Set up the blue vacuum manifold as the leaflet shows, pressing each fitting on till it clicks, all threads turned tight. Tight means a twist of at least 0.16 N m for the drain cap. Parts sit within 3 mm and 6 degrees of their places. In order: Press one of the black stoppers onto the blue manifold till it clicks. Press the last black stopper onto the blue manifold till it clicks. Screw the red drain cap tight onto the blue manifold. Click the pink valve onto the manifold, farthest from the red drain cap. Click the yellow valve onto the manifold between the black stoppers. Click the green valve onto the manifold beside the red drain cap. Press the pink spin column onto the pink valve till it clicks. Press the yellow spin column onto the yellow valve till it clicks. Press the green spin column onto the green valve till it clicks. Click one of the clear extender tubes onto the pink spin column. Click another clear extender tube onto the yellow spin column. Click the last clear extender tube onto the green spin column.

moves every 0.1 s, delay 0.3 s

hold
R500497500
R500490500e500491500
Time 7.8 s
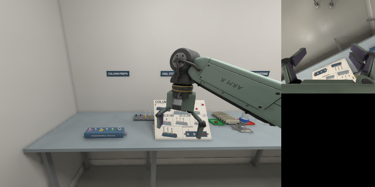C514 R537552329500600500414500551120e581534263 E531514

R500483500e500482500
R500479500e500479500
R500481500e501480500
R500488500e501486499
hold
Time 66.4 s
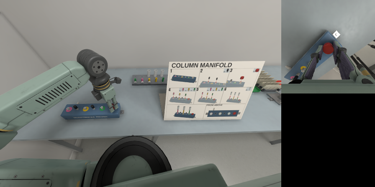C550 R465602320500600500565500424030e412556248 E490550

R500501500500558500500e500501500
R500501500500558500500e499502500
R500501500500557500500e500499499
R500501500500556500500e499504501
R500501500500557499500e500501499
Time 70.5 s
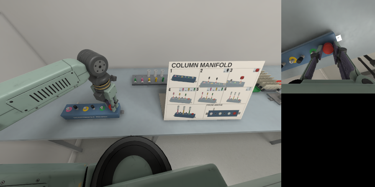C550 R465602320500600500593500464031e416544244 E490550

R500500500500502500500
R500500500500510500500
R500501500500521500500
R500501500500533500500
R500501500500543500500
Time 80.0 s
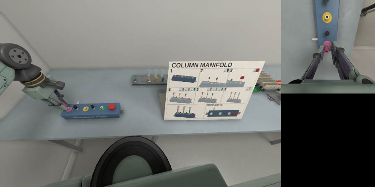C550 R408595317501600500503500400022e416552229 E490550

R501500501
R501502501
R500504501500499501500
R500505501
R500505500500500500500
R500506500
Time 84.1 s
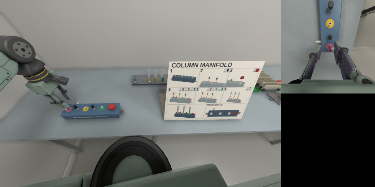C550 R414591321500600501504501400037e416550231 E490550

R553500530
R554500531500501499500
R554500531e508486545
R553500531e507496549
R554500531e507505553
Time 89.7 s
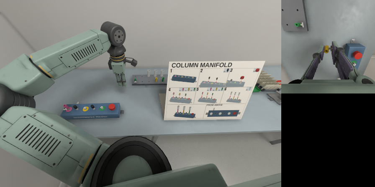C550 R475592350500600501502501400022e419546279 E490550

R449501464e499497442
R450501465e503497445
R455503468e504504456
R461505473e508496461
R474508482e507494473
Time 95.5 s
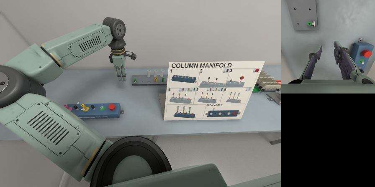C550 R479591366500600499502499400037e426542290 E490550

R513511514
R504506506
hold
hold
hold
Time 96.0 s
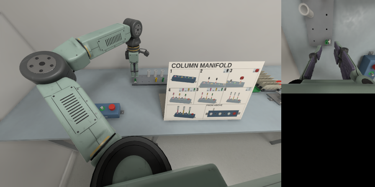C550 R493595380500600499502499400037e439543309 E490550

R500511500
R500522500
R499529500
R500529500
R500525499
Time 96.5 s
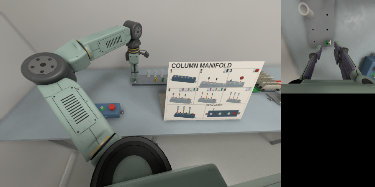C550 R494598380500600500502500400037e438544309 E490550

R500518500
R499509500
hold
hold
R500499500500501500474
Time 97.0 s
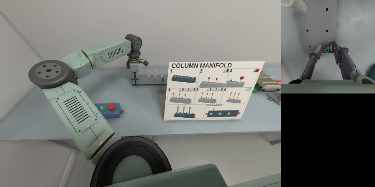C550 R493611380500600500502500400037e436550310 E490550

hold
R500500500500500500500
hold
hold
hold
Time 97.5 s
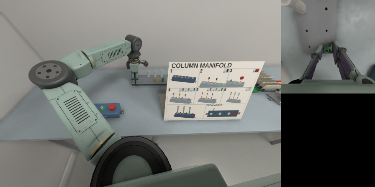C550 R493611380500600500501500400026e436551310 E490550

hold
hold
hold
hold
R500489500
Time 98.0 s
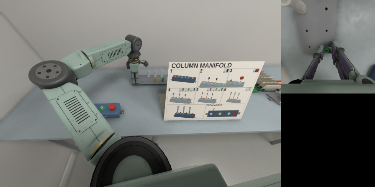C550 R493611380500600500502500400022e436551310 E490550

R500477499
R495465492
R489460484
R479467470
R470479457
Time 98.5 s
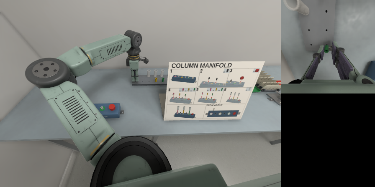C550 R493604379500600500502500400022e437548309 E490550

R465491450499499500500
R463498446
R463501445
R464501446
R463501445
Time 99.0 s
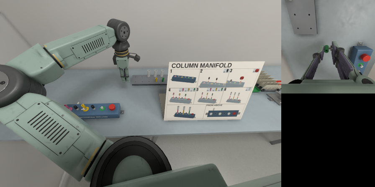C550 R479592359500600501503501400022e426541290 E490550

R463502446
R467503451499499500500
R471505457
R480509470
R488511484
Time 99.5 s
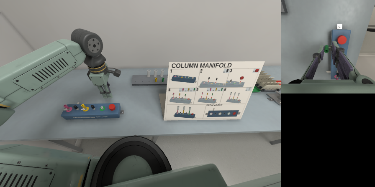C550 R459592330500600501503501400022e415546256 E490550

R495509494
hold
hold
hold
R500501500
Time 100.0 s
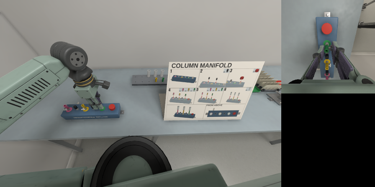C550 R451596318500600500504500400022e413553238 E490550

R500502500
R500503500
R500505500
R500506500
R500506500
R500505499
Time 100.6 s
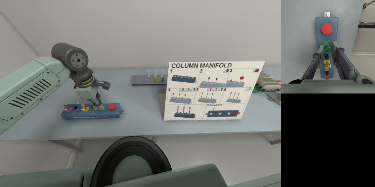C550 R451597318500600500504500400022e413553238 E490550

R500506500
R500506500
R500506500
R500508500
R500511500
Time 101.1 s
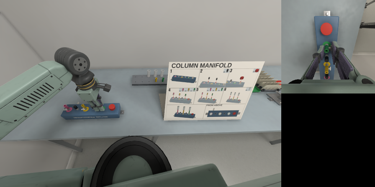C550 R451600318500600500504500400022e413555238 E490550

R500513500
R500515501
R500517500e499504498
R499501501e500499499
Re500500501
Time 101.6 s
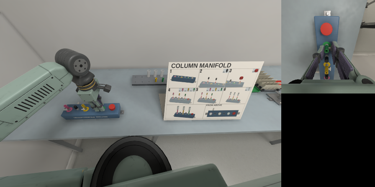C550 R451601319500600501504501400022e413556238 E490550

hold
hold
hold
hold
R500498500
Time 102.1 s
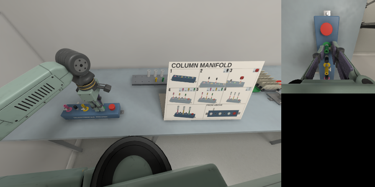C550 R451601318500600500504500400022e413555238 E490550

hold
hold
R500500500
hold
hold
hold
R500500500500500500515
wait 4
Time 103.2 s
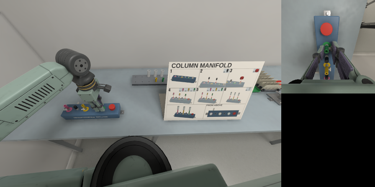C550 R451601318500600500504500400025e413555238 E490550

hold
R500496500
R500485500
R501478501
R506481504
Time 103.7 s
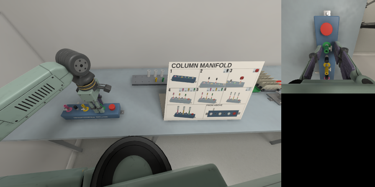C550 R451601318500600500504500400037e413555238 E490550

R515487509
R528492517
R540495525500500500490
R547498529
R550500531
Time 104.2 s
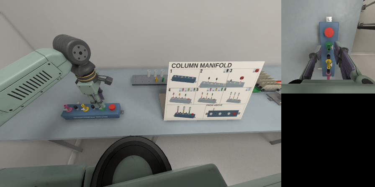C550 R456592321500600500504500400037e414550242 E490550

R551500531500501499500e513492560
R550500531e515500561
R552501532e522497560
R552501532e525504561
R551500531e529507558
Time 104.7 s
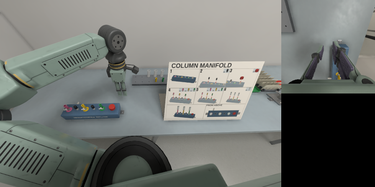C550 R482591337500600499503499400027e419541270 E490550

R550500531
R552500532
R551500532
R551500532
R551500532501501500500
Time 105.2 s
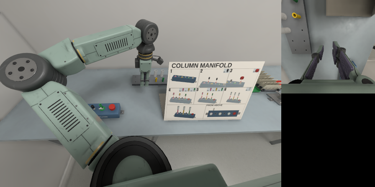C550 R511591354500600499503499400027e434541302 E490550

R551501532
R550502531
R547504530
R540506526
R529511520
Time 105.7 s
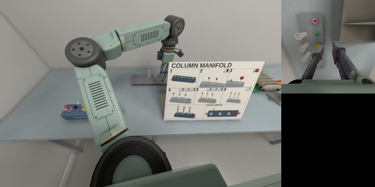C550 R539591372500600499502499400027e460540324 E490550

R516512512
R506507506
R501502502
hold
hold
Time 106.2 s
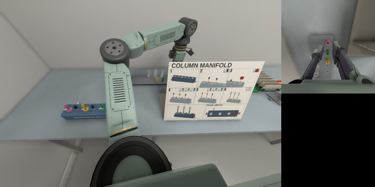C550 R556595382500600499502499400027e481544333 E490550

R499510500
R500520499
R500526499
R500526500
R500521500
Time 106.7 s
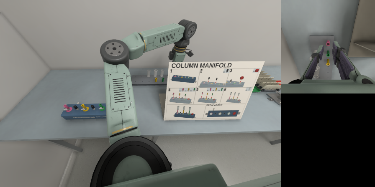C550 R556598382500600500502500400027e480545334 E490550

R500515500
R500507500
hold
R500500500
R500500500501500500473
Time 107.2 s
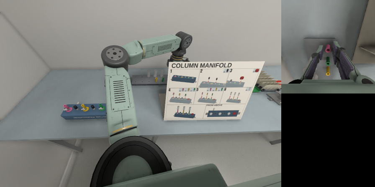C550 R556609382500600500502500400027e479550335 E490550

hold
hold
hold
hold
hold
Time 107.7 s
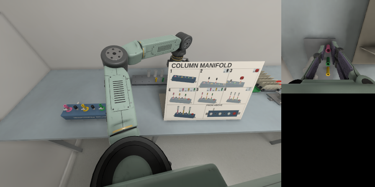C550 R556609382500600501502501400015e479550335 E490550

hold
hold
hold
hold
R500490500
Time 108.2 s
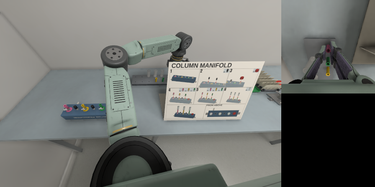C550 R556609382500600501502501400012e479550335 E490550

R499479500
R492469497
R483463493
R468468486
R455478481499500500500
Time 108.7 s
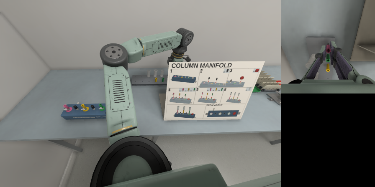C550 R555603382500600501502501400011e479548334 E490550

R447488478
R446494476
R444497476
R443497476
R445497476
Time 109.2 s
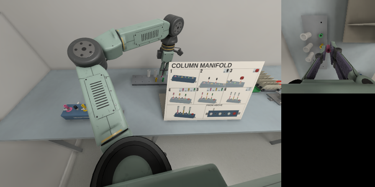C550 R537591374501600501502501400011e461540325 E490550

R444497475
R445496476
R444496477
R444497476
R444497476
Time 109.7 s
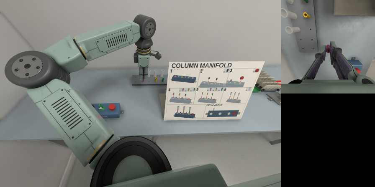C550 R504588360501600501502501400011e436541305 E490550

R444496476499499500500
R443496476
R443497476
R445497477e491496450
R444497476e495493448
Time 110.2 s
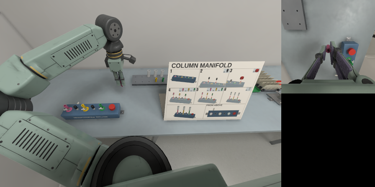C550 R473586346501600501503501400011e420546280 E490550

R445496476e496501454
R445498476e501496456
R445498477e503495460
R444497476e502502467
R445499477e505497469
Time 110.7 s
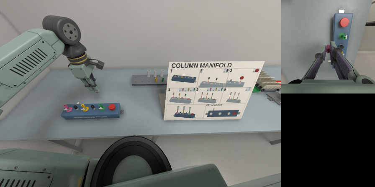C550 R443584333501600500503500400011e414548253 E490550

R450502479e506495474
R457504481e503502481
R471509488e500507488
R484512494
R494507498
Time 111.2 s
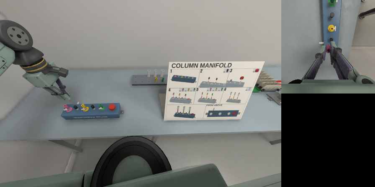C550 R416584322501600500503500400011e416546235 E490550

R499502500
hold
hold
hold
R500501500
R500503500
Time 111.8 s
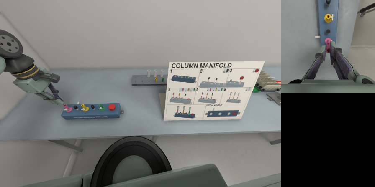C550 R407587318500600500503500400011e416549231 E490550

R500505500
R500505500
R500506500
R501506500
R500506500
R500506501
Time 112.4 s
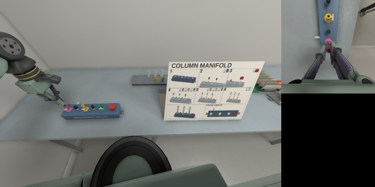C550 R407589318500600500503500400011e416550231 E490550

R500505501
R500507501
R500510501
R500512501
R500514501
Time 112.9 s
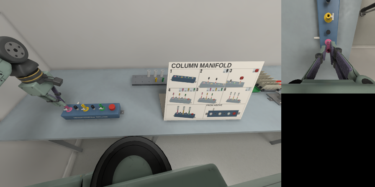C550 R407591318500600500503500400011e415551231 E490550

R500516501
R499502501500500500500
hold
hold
hold
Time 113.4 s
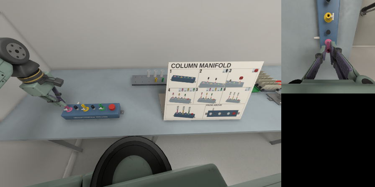C550 R407592319499600501503501400011e415551231 E490550

hold
hold
R500501500
R500500500
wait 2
R500499501
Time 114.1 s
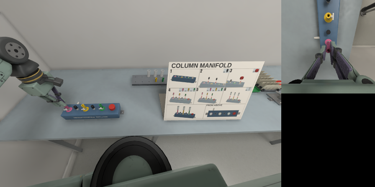C550 R407592318500600500503500400011e416551230 E490550

hold
hold
R500499500500500500515
hold
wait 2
R500500500
